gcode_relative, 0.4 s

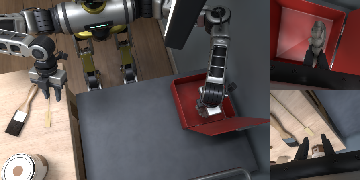R 367 -218 200, 42 -20 -88, 43 90 0, 34. L 512 363 116, 0 26 -97, 100 1 0, 11. Base. Camera 650 13 943, -31 9 -95, 22 97 2

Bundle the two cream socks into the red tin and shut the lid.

T2 G91 G1 X-24.1 Y0.7 Z-49.3 A0.1 B0.1 C-0.2 S6.2
